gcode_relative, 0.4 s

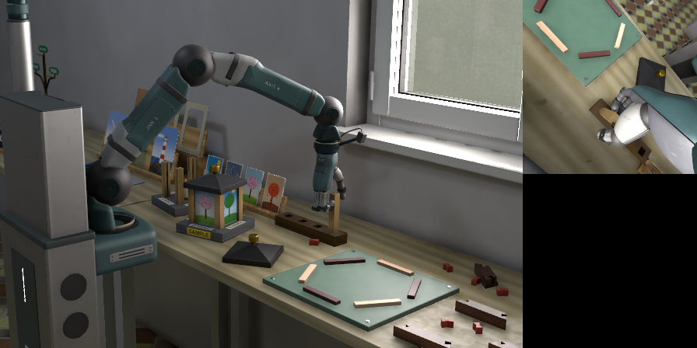R 593 -227 110, 60 7 -80, -79 -9 -60, 29, tips 15 30 125, 23 73 97, 5 75 103. Base. Camera -761 -1630 710, 60 76 -26, 79 -62 1

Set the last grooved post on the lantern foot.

G91 G1 X0.5 Y0.0 Z-1.1 A0.0 B0.0 C0.0 S23.4
M100 (thumb) 0.0 7.6 -0.5
